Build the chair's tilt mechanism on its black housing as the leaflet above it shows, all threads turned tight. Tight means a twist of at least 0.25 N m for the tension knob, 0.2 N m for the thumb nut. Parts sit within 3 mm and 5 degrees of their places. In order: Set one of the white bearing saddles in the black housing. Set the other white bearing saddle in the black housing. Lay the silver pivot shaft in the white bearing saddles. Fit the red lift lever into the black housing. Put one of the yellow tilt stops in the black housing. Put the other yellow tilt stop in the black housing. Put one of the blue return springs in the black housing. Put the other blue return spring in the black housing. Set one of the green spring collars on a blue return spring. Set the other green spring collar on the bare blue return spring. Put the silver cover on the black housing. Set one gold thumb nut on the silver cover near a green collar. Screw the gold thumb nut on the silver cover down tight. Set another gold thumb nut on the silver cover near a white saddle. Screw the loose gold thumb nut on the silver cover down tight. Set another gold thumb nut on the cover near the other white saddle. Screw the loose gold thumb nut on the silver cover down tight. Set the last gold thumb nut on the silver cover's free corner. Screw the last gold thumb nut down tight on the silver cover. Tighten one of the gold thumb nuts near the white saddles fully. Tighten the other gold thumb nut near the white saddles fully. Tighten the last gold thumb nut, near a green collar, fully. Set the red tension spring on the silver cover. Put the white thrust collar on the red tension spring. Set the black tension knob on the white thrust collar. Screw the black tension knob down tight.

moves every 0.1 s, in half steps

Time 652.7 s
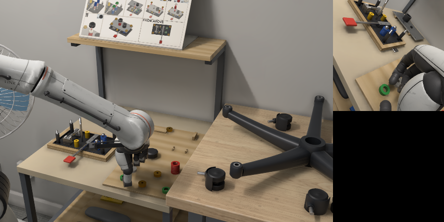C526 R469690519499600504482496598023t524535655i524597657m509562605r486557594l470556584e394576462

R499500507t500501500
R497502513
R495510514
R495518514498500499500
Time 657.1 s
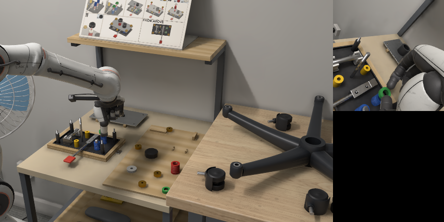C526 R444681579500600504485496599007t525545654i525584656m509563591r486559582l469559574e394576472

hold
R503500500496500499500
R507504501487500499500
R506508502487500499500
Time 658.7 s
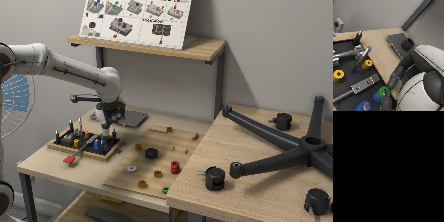C526 R445685579500600498485502599007t525545655i525583656m509563591r486559582l469559574e396577475

Rt500499500i500501500
Rt500498500i500502500
R498500499t500497500i499503500
Rt500497500i499504500
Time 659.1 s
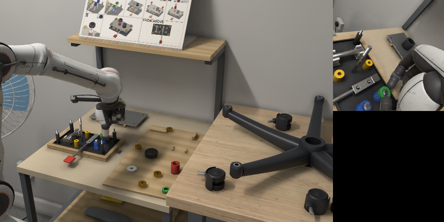C526 R445686579500600498485502599010t525543655i525586656m509563591r486559582l469559574e397577475

Rt500492500i499510500m500499505r500499503l500498503
Rt499494500m500499508l501497504
Rt499497500i499506500m499500509r501496505l500499503
Rm499500508r500497505l500500502
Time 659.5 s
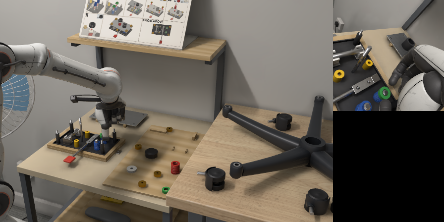C526 R445686579500600498485502599020t524537655i524595656m509562601r486556587l469556578e396577475

Rr500498504l500500502
Rr500500503l501500502
Rm500500502r500501502l501500502
Rr500501502l500500502
Rr500501502l500500502
Rr500501502l500500502
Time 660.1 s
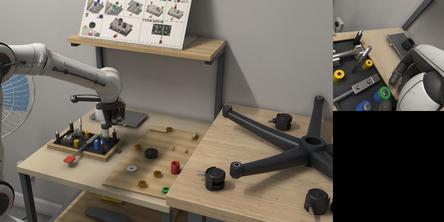C526 R445686579500600498485502599020t524537655i524596656m509562605r486557593l469556582e396577475

Rr500501502l501500502
R500494497t500499500i500501500
R500488497l501499501
R503474497500502500500t500497500i500503500l500499501
R505460494500504500500
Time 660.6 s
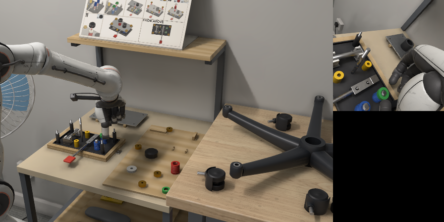C526 R445683579500600498485502599022t524536654i524597656m509562606r486557594l470556584e396577474

R517458478500520500500
R538468451500544500500
R548484436500560500500
R544496440500564500500
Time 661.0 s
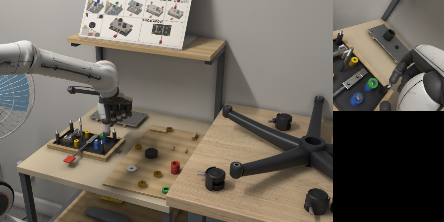C526 R452676571499600498514502599025t524534654i524599656m508562606r486557594l470555584e389575465

R539504449500562500500
R533508457500554497500
R527508463498548496500
R525508469497546497500
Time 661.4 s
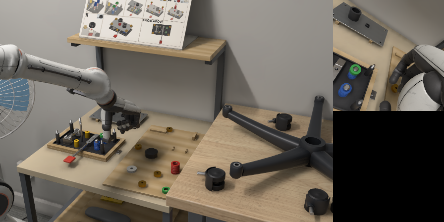C526 R459678561498600500554501584025t524534654i524599656m508562606r486557594l470555584e383575458

R524506470497544497500
R522506472498544496500
R522506472498544496500
R522508472498546499500
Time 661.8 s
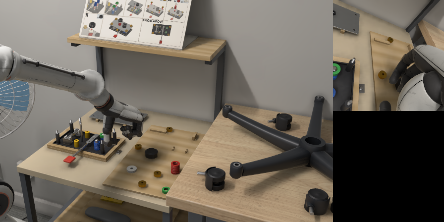C526 R465679555499600501579501561025t524534654i524599656m508562606r486557594l470555584e381575456

R524506470498548499500
R525506469497552497500
R529508464497560497500
R533510460497568497500
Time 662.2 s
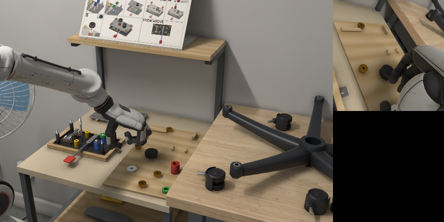C526 R470681548499600502597501525025t524534654i524599656m508562606r486557594l470555584e383575458

R534510458495570496500
R533510460495572496500
R533510460497572497500
R533510457496572499500
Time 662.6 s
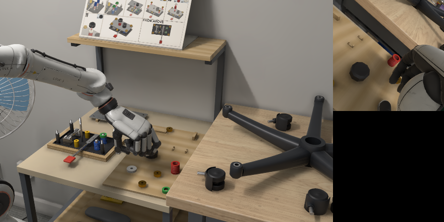C526 R478683539501600502596499471025t524534654i524599656m508562606r486557594l470555584e389575466

R533510457496570499500
R534512458496570499500
R537512455496570502500
R538512451496572502500
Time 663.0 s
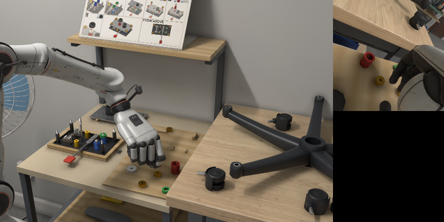C526 R486685529502600500568499426025t524534654i524599656m508562606r486557594l470555584e399578477

R539514449496572499500
R542514446496572499500
R546514445496568502500
R543514445497560503500
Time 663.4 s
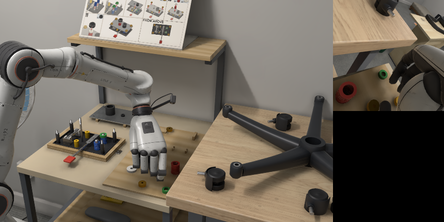C526 R495687517501600498521497402025t524534654i524599656m508562606r486557594l470555584e412584485

R537512452499544502500
R527508466497528500500
R513504482498512499500
hold
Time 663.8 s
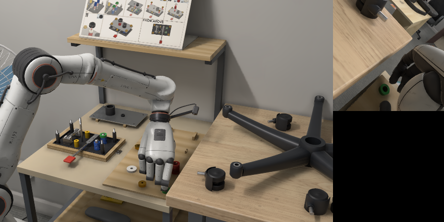C526 R501690510500600497497497400025t524534654i524599656m508562606r486557594l470555584e421588487

hold
hold
hold
hold
R497498500
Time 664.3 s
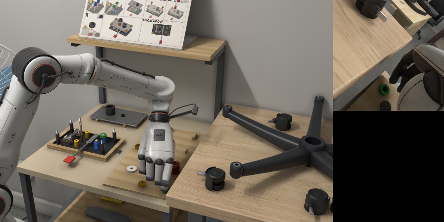C526 R501689510500600497497497400025t524534654i524599656m508562606r486557594l470555584e420587487

hold
hold
R498498496t500502500
R499498492t500503500i500499500
R499500486t500505499i500497499m500500497r500500498l501500498
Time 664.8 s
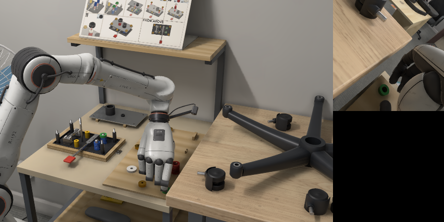C526 R501689509500600497498497400023t524536655i524599656m508562606r486557594l470555584e420587487

R500510484499500502500t500501500i499500500m501500500r499500500l501500500
R502518483t500501500i500498500m500500499r500500499l500500499
R501520487t500502500i500498500m500500496r500500496l500501497
R500514494i500497499l501501496
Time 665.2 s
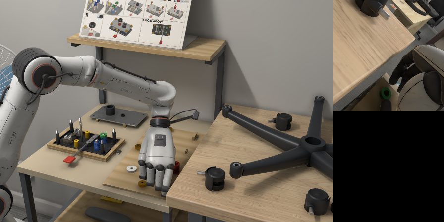C526 R501693506500600496498496400019t524539654i524597656m509562603r486557592l470556582e421587486

Rt500498500i500500501m500500503r500500502l500500502
R497500500i500501501m500500505r500500503l500500503
Rt500501501i500498501r500500503l500499503
Rt501505500i501495500
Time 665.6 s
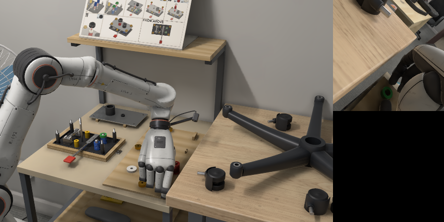C526 R501694506500600496498496400020t524538655i524596657m509562605r486557593l470556584e421588486

Ri501495500
Rt500503500i500495500
Ri500495500
Rt500501500i500495500
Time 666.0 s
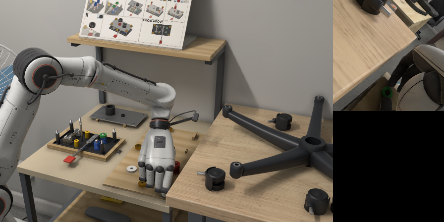C526 R501694506500600496498496400012t524543655i525590657m509562605r486557593l470555584e421588486

Rt500502500i501494500
Rt500503500i501494500
Rt500504500i501494500
Rt500501499i500498498
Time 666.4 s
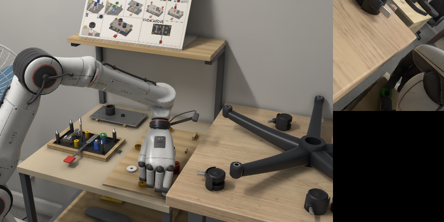C526 R501694506500600496498496400008t524544655i525585658m509562605r486557593l470555584e421588486

Rt500503498i500497497m500500496r500501497l500501497
Rm500499495r500500496l501501496
Rt501504499i501496499m500500495r500500496
Rm500500495r500500496l501501496
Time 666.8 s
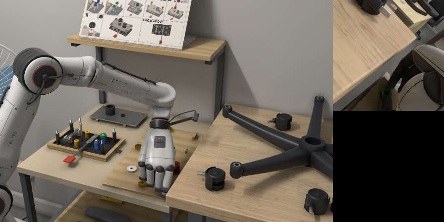C526 R501693506500600496498496400007t524545654i525584656m509561601r486557590l470556581e421588486

Rm500500496r500500496
Rm500500496r500501496l500501497
Rm500500496r500501496l500501497
R500500500
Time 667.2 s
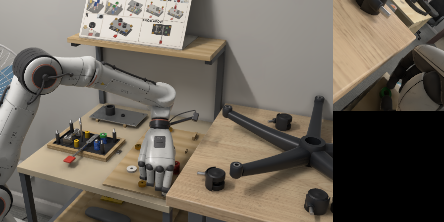C526 R501693506500600496498496400007t525545654i526584656m509562595r486558585l470558576e421588486

R500492500m500501497r499501497l500501498
R497482500
R493470505500498500500m500501498r499502498
R485464514500494500500t500503499i500498499r500502499
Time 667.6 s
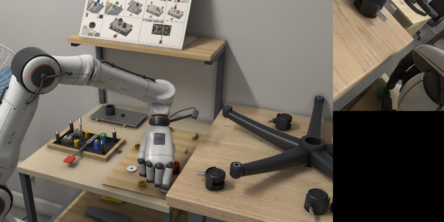C526 R501690507500600496498496400007t525545655i526583657m509563592r486559582l469559574e420587486

R460464537500484500500t500502499m500500501r500501501l501499501
R434470560500474500500m500500503r500500503l501499502
R418474575500462500500m500499504r500499503l501499502
R417478576500454500500l500499502
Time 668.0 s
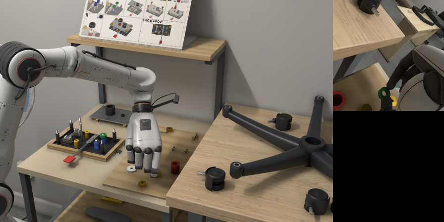C526 R489683519501600496517496402007t525545654i526583657m509563594r486559584l470558576e409582485

R416480578502450501500t500504499i500497499
R415480579502446501500m500501500r500500499l501500500
R417480576500444503500i501496499m500501499l501501499
R416480578500444503500t501505498i501495498m500501498r500501498l500501498
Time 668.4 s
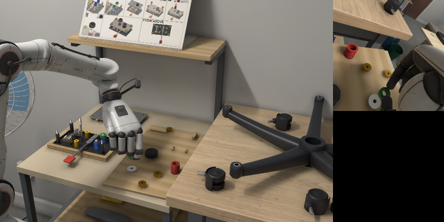C526 R470679536502600495555495416006t524546655i525584657m509563595r486559584l470557577e397579481

R416482578502446501500m500500497r499501498l500501498
R419482578503448503500m500500498r499501498
R419482578503450503500
R420486576503454503500
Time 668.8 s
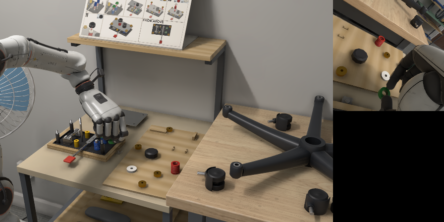C526 R452675553504600496583495444006t524546655i525583657m509563592r485560582l469558575e390577477

R425502570503464503500
R439516561503474503500
R463528536502484501500
R487530515
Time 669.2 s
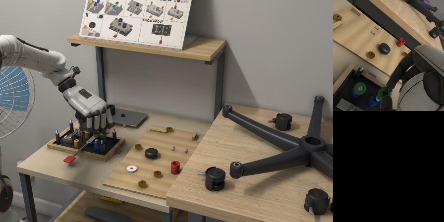C526 R438678566504600496593495463006t524546655i525583657m509563592r485560582l469558575e388577480

R499520502
hold
Rt501504498i501496498
Rt500503499i500497499m500500501r500500501l501500501
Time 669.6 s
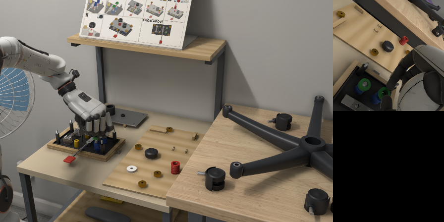C526 R438681566504600497593495463006t525546655i526583657m509563592r485560582l469558575e388578481

Rm500500502r500499502l501499502
Rm500500503r500499502
R503500497t501503499r500499502l501499502
hold
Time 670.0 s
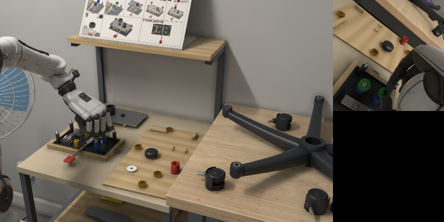C526 R438681566504600497593496463006t524546655i525584658m509563595r486559585l469557577e388578481

hold
Rm500500501
hold
R501498498
R500500497503500500500
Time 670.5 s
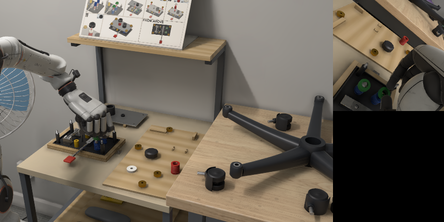C526 R438681566504600498593496463006t525546655i525584658m509563596r486559585l470557578e388578481

R501502493504500498500
R501504493505500497500
R500508494
R500510497
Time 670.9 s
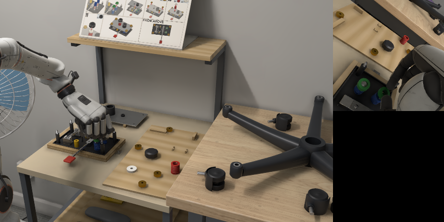C526 R438683566505600501593496463006t525546655i525583657m509563596r486559585l470557578e387577479

R501508498
R501508498
R501510498
R501508498
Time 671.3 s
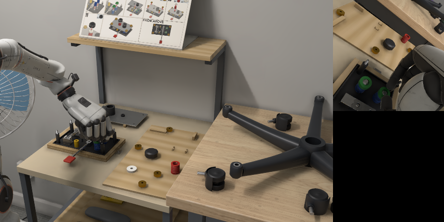C526 R438685566505600500593496463006t525546655i525583657m509563596r486559585l470557578e388577480

hold
hold
hold
Ri500496498
Rm500500499r500500499l500501499
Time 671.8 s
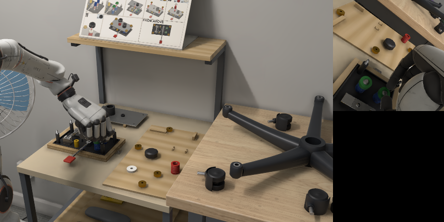C526 R438685566505600500593495463006t525545655i525583657m509563596r486559585l470557578e388577480

hold
Rt500502500i500499500l501500500
Rt500499500i500501500m500500501r500500501l500499501
Ri500502500
Rt500498500i500503500
Rt500497500i499503500l501500500
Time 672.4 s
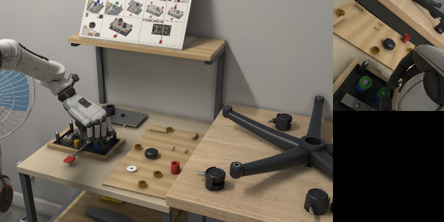C526 R439685566505600500593496463008t525544655i525585657m509563596r486559586l469557578e388577480

Rt500495500i499507500m500500502r500499502l501500502
Rt499491500i498510500m500500503r500500503
Rt499495500m500500503r500501504l500500502
Rm500499507r500500503l500500502
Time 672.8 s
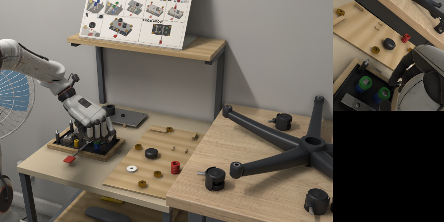C526 R439685566505600500593496463021t524536655i524595657m509563599r486559588l469557580e388577480

Ri500501499r500500503l500500502
Rr500500503l501500502
Rt500501500m500500502r500499502l501500502
Rr500499502l501500502
Rl500499502
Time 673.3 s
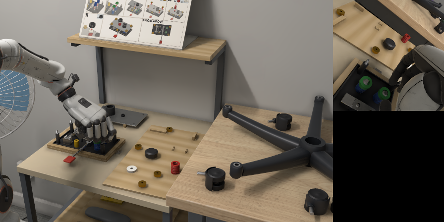C526 R439685566505600500593496463020t524537655i524596656m509561606r486558593l469556584e388577480

hold
Rl501499501
Ri500501500
R501494498
R501484498t500498500i500502500
R500470497t500497500i500502500
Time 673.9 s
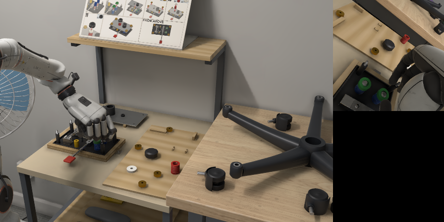C526 R439683566505600500593496463022t524536655i524597656m509561606r486557594l470555585e388577480

R500460497
R500458500
R500462500
R500476497
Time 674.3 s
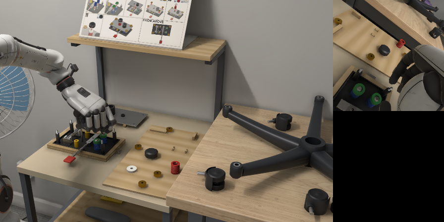C526 R439674566505600501593496463024t524535655i524598656m509561606r486557594l470555585e387577477

hold
hold
R500500500
hold
Rt500498503i499504505
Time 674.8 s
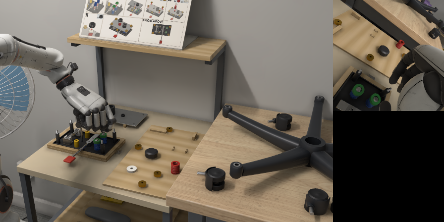C526 R438674566505600500593496463024t524535655i524598656m509561606r486557594l470555585e387577476

Rt500487514i497517516
Rt501471521i497535520
Rt501459516i499539513
Rt499467505i501528502
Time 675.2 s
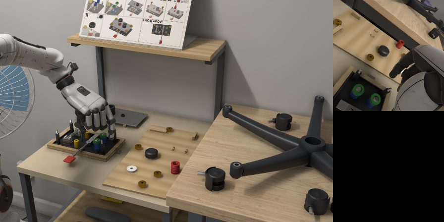C526 R438674566505600500593496463074t524504677i520637678m509561606r486557594l470555585e387577476

Rt497483499
Rt498492498
hold
hold
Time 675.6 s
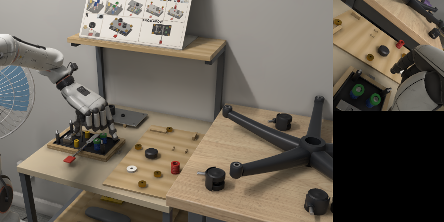C526 R438674566505600500593495463098t522484675i521645677m509561606r486557594l470555585e387577476

R510494495500496500500t500502500i500499500
R519488493500490497500t500507502i500493501
R534482498502484494500t499512501i500490500
R547476507502480491500t500515501i500493499
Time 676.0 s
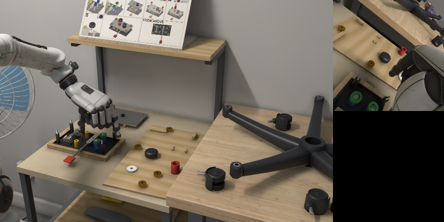C526 R444671566508600502596493472081t522495677i522633680m509561606r486557594l470555585e387576473

R555476525499482486500t500511500
R558478546499486480500t500510500i500494499
R549486562497494476500t500511500i500490500
R540492572497500473500t500510500i500489500
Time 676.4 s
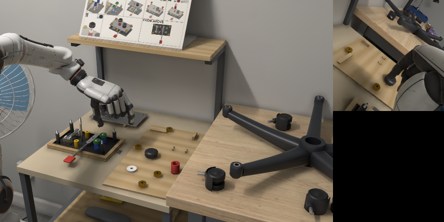C526 R456667576522598500596479480062t522509677i522623678m509561606r486557594l470555585e389577480

R528500580497504473500t500510500i500489500
R518504585497506476500t500509500i500489500
R506506587500504479500t500509500i500489500
R497508585503502481500t500509500i500488500
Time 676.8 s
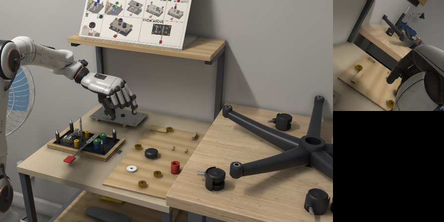C526 R460668595537593497590463477043t522521677i522608678m509561606r486557594l470555585e391585500

R486508583509500487500t500509500i500494500
R477506578514498491500t500499500
R468504573515496498500t500503499i500494499m500500498r500500499l500501498
R462508573519496503500t500502500i500498500m499500500r500499500l500501500
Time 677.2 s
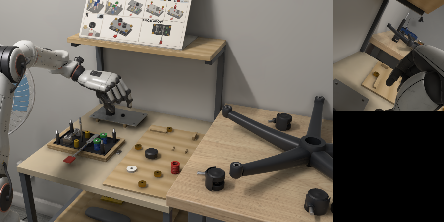C526 R455669613541591505589461475034t522526677i522601678m509561604r486557593l470556584e390593513

R458510569517498507500t499505500
R453512565512502511500t500502500i500499500r500500501l500500501
R450512566508506512500t500505499i500495499m500501497r500501498l500500498
R455514564504508514500t500502500i499500500m500501500r500501500l500499500
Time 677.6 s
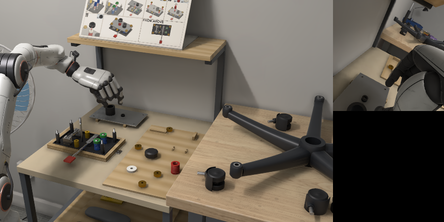C526 R444673628535593511590470469028t522531676i522599678m509562603r486557593l470556583e387601523

R464514553498508514500m500500501r500500501
R473512543494508513500
R485508527494506510500
R492504515498504509500
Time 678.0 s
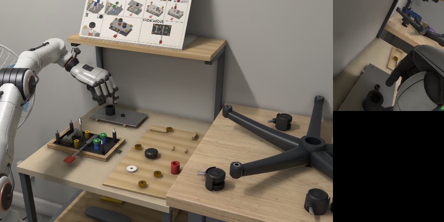C526 R438675636527596505590476465030t522531677i521602678m509561605r486557594l469555584e387617535

R499500504
hold
hold
R506498502
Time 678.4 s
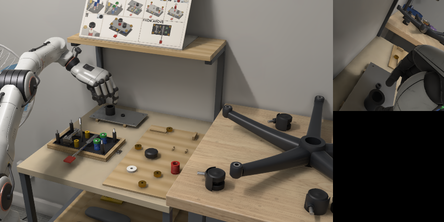C526 R438676636526596505591477464030t522531677i521602678m509561605r486557594l469555585e387619536

R510500506
R512514508499500502500
R509528508
R505536504
